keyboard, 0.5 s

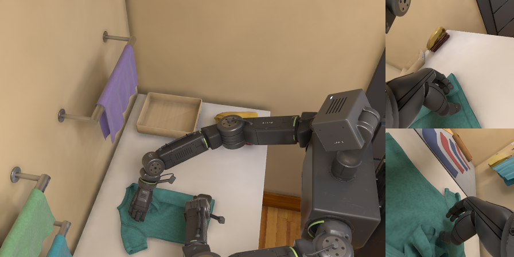R -176 1291 747, -16 98 6, -26 1 -97, 30, tips 13 18 104, 18 61 105, 3 61 105, -11 61 102, -23 63 91. L 47 1294 751, 0 100 1, -19 1 -98, 32, tips 13 -17 105, 18 -62 105, 4 -61 105, -10 -62 102, -23 -63 91. Base. Camera 2121, 0 75 67, 100 0 0

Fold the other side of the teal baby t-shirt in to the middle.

R> d9 r19 w3 k1 q1 l3 L> a14 r17 s35 q1 x1
